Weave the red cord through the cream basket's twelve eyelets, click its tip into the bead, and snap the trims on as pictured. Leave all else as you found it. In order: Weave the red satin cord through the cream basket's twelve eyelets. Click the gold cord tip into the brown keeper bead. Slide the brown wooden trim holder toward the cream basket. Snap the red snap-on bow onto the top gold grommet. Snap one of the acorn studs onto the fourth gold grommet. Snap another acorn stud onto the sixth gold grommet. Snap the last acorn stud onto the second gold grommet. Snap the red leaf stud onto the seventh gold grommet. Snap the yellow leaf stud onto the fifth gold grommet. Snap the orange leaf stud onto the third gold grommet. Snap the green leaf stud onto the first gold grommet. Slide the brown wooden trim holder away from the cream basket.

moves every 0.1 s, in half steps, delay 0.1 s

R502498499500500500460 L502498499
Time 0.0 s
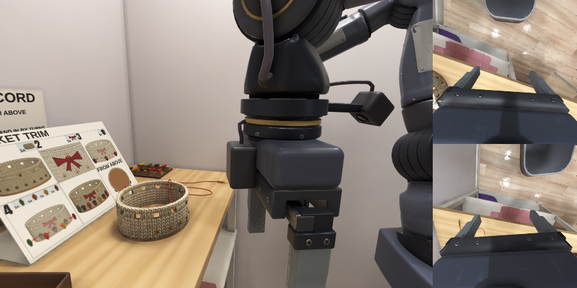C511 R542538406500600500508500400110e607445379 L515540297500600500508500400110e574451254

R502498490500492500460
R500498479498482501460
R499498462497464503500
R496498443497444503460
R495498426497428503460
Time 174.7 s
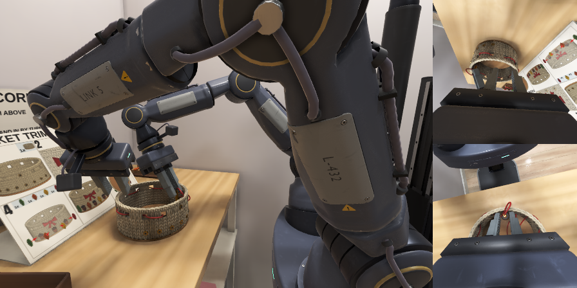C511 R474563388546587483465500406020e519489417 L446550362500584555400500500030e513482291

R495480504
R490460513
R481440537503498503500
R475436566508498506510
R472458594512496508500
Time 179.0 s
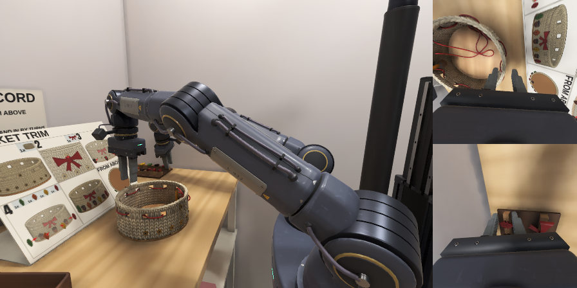C511 R442581506508593535479535409030e508518452 L434561406499600500412499547030e490506350

R503506497
hold
R503500497500502500470
hold
hold
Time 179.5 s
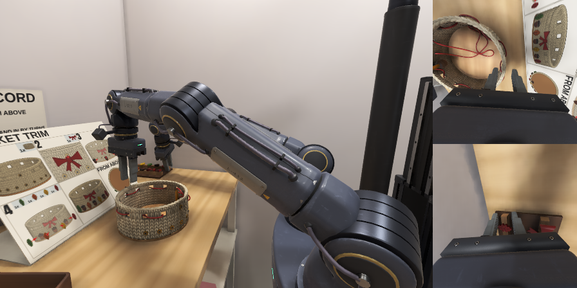C511 R442583506508594535479535409027e508518452 L434561406499600500412499547030e490506350

hold
hold
hold
hold
R508500494500498500500
R517498489497498500500
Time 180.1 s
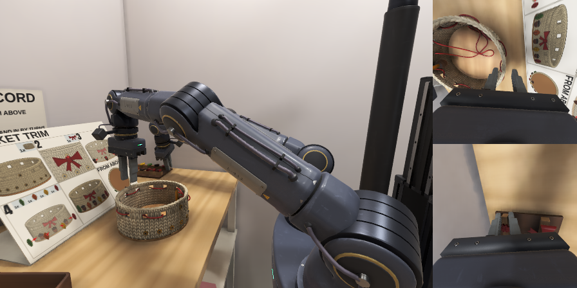C511 R442583506507594534479535409016e508517452 L434561406500600500412500547030e490506350

R531498481494498500500
R545498475493498501500
R555498469488498502500
R559498468487500503500
R568498466486500502500e546440498
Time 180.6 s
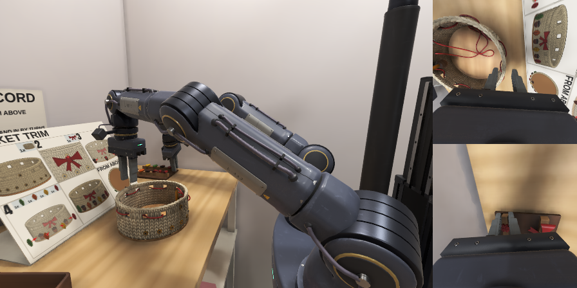C511 R453583500505597526479526406015e518501452 L434561406500600500412500547030e490506350

R580498461483500501500
R587500460481500503500
R588500462481500503500
R584500463483500501500
R571500466486500502500
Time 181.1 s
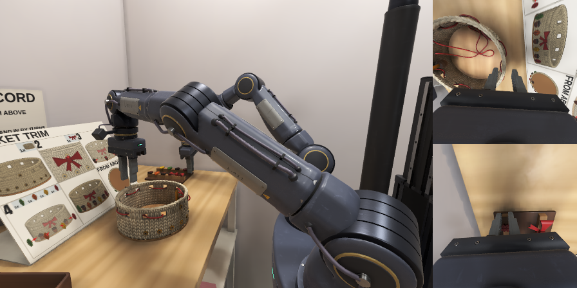C511 R474583490502599510479510403014e535486454 L434561406500600500412500547030e490506350

R562502471487500500500
R556502473488500502500
R546504480490500501500
R532504486493500501500
R519504492
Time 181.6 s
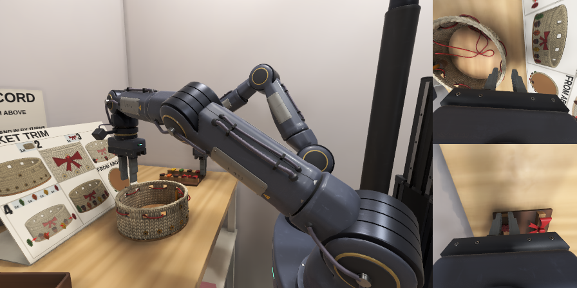C511 R487583485499600501479501402014e546480455 L434561406500600500412500547030e490506350

hold
hold
R502498499500500500500
hold
hold
hold
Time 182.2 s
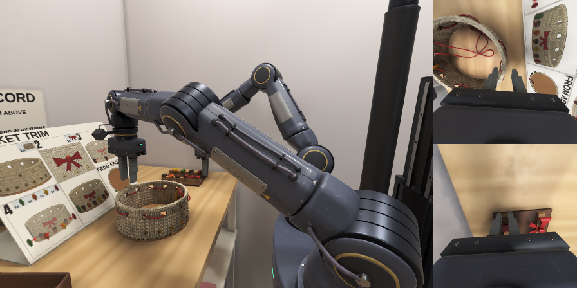C511 R488583484499600500479500402013e547480455 L434561406499600500412499547030e490506350

R500498500500500500511
hold
hold
R500498497
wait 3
R502490499
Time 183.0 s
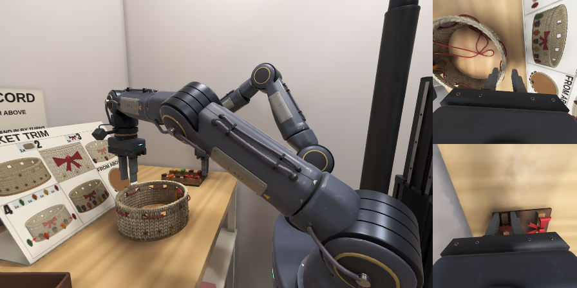C511 R488583484499600500478500402024e546480455 L434561406499600500412499547030e490506350

R502476499499500498500
R499458496499488493500
R492446488499468483540
R487452482499450474540
R483472477501436467540
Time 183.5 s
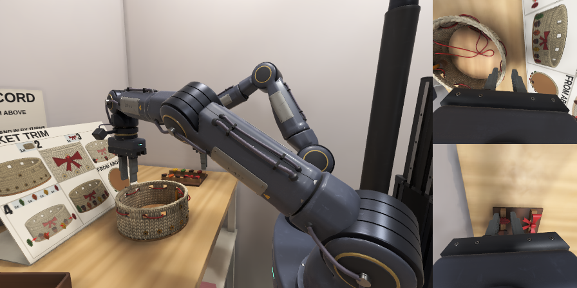C511 R486573483510599500499500400024e545480453 L434561406499600500412499547030e490506350

R482488476506426464540
R481494474512424464540
R482496473517426465535
R482498473521426466500
R481500474525424471500
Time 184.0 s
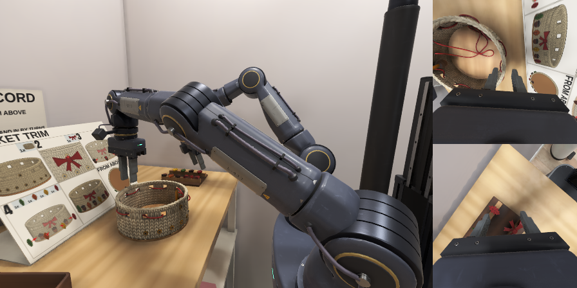C511 R481571476533590527563500422073e531485447 L434561406499600500412499547030e490506350

R481502474529424475500
R482504476530428480500
R483506477528436484500
R487508485523452491500
R491508489515468496500
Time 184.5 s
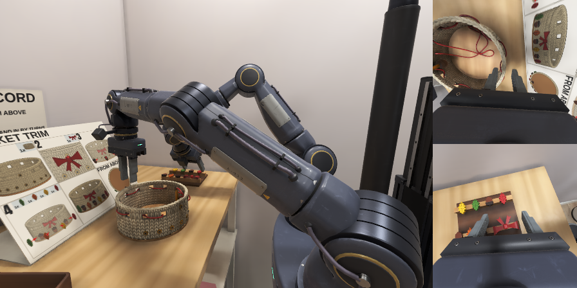C511 R476573471520573565596500471073e528483436 L434561406500600500412500547030e490506350

R498506494509482498500
hold
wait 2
R502498499
hold
R500498500
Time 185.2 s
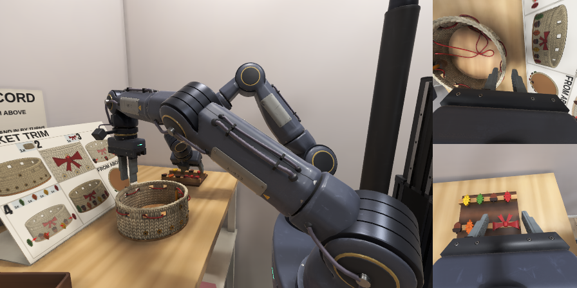C511 R475574470515571569598500479073e528483434 L434561406500600500412499547030e490506350

hold
hold
R502500499
R500504494 L503506500
R499510490 L503516500
R500514487 L504526499
